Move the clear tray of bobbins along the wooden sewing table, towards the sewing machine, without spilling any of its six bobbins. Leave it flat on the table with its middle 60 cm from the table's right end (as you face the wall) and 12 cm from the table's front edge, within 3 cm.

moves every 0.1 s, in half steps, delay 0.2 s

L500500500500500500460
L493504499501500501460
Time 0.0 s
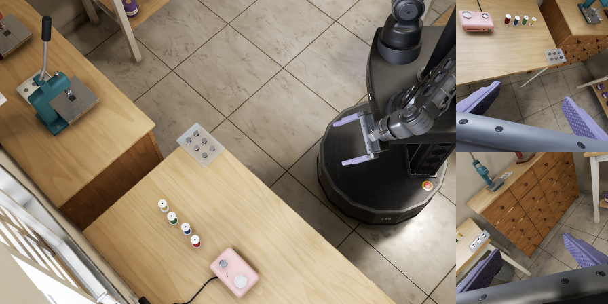C564 R530900609418553476489526596110e644811596 L558876432435575512484471594110e657812487

L483512497506500506460
L466524498510498510500
L445536499512498514460
L428544505510496515460
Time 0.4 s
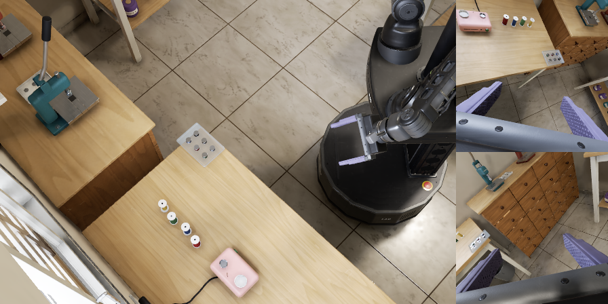C564 R530901610418553476489526596110e644811596 L555878432433573514484468593101e657811485

L417550511507492513460
L410554518506490508460
L408552522503488506460
L411550525499486501460
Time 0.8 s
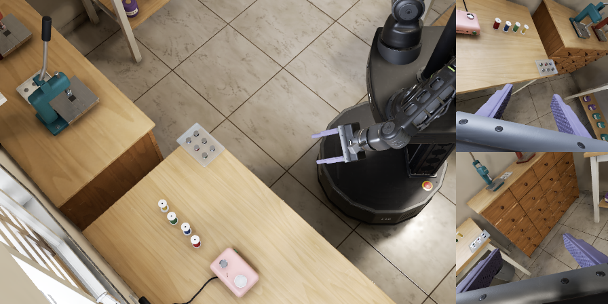C564 R530900609418553476489526596110e644811596 L539888434426566516484460590065e652808470

L414548528496484499465
L418544529494484497500
L427538526494486497500
R501498499 L434534525493486496500
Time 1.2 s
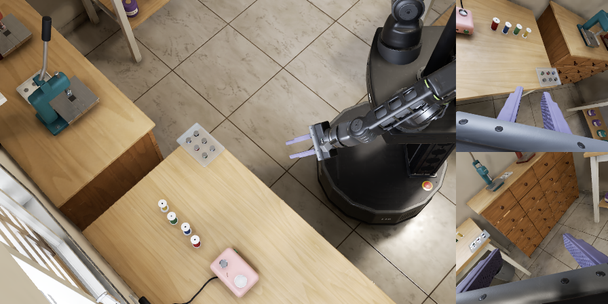C564 R530901609418553476489526596110e644811596 L519899440425566508475460588029e639806453

L437534528491486494500
L433534529491486494500
L425536534490484493500e398526476
L423540536487482490500
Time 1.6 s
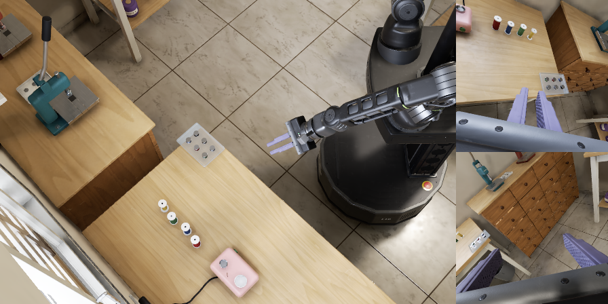C564 R530900609418553476489526596110e644811596 L504908446428569497464466587017e623809442

L421544541486480489500
L421548538487480487500
L421548541486480486500
L426550539486480486500
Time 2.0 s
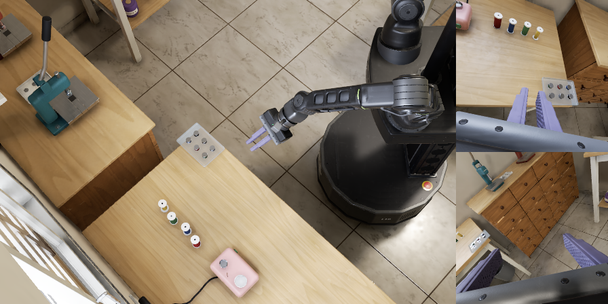C564 R529900609418553477489526596110e644811596 L485919455437575479448479583017e591820441

L430552541487480485500
L435554538487482485500
L442556533488486486500
L452556523494490489500
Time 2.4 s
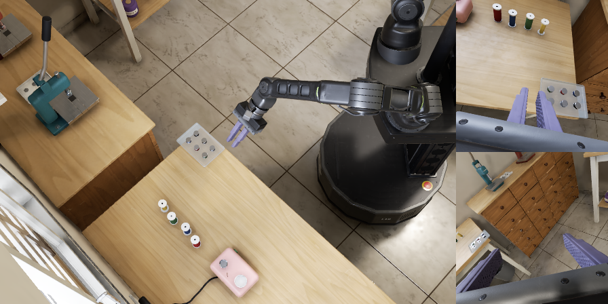C564 R529901609418553477489526596110e644811596 L471930463449579465436493577017e572832449

L463554515500494492500
L475544506504498496500
L486530500507502498500
L494514497
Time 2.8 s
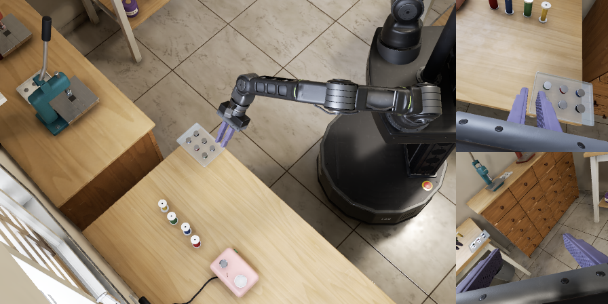C564 R529901609418553476489526596110e644811596 L462943468460582459431502572017e558850460

hold
hold
L501498499
hold
hold
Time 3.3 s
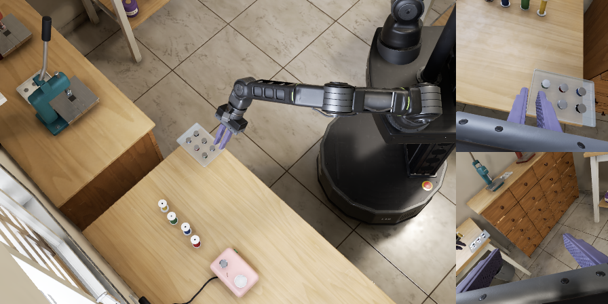C564 R529901609418553476489526596110e644811596 L460946468459583462432500573017e557854459

L503498497
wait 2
L500498497
L494508492
L487520485
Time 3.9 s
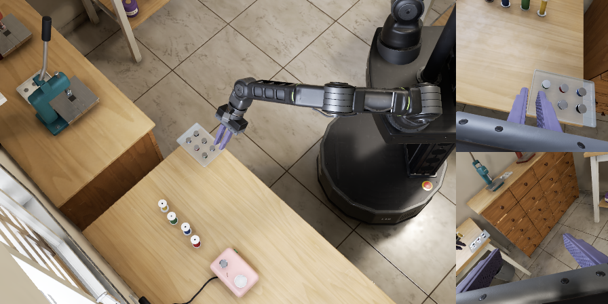C564 R529901609418553476489526596110e644811596 L460946468459583462432500573017e557854459

L483534480
L483542480
L487542485
L490538490
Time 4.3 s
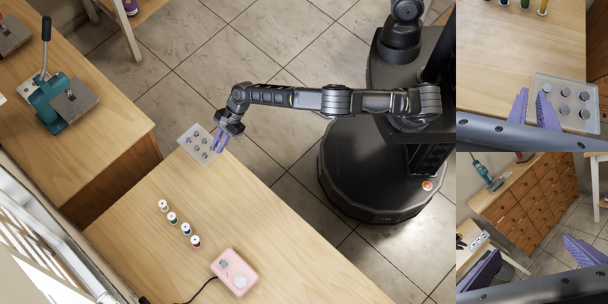C564 R529901609418553476489526596110e644811596 L458950465460583462432500573017e555858459

L494528494500498500500
L499518496
L500506497
hold
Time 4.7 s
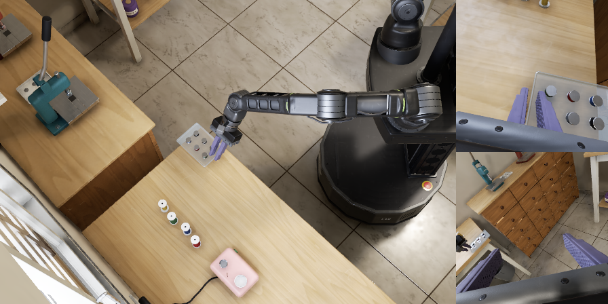C564 R529901609418553476489526596110e644811596 L455959462460583461431500572017e553866461

hold
L503498500501500501496
hold
L501498499
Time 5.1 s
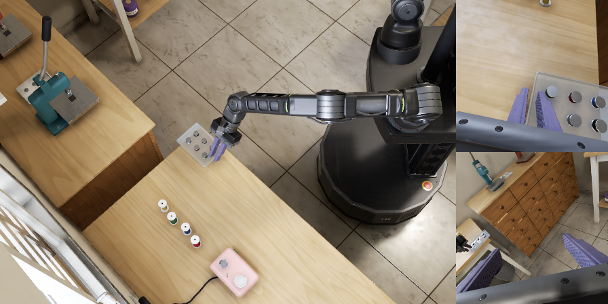C564 R529900609418553476489526596110e644811596 L455960462460583461431500572017e553866461

hold
L501500499500500500496
hold
L501498499500500500497
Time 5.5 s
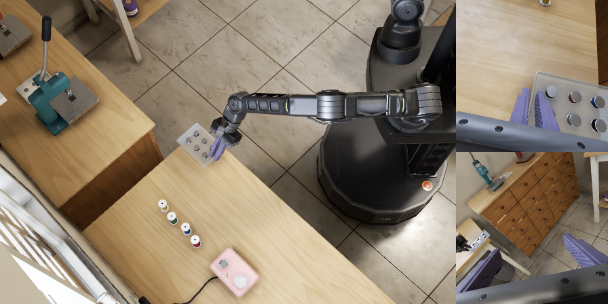C564 R529901609418553476489526596110e644811596 L455960462460583462431500572013e553866460

hold
L503498500500500500497
hold
hold
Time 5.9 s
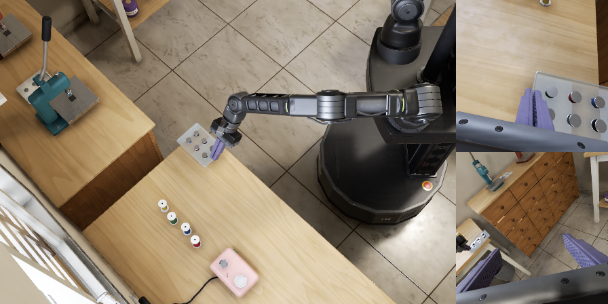C564 R529901609418553476489526596110e644811596 L455960462460583462431500572003e553866460

L501498499500500500506
hold
hold
hold
hold
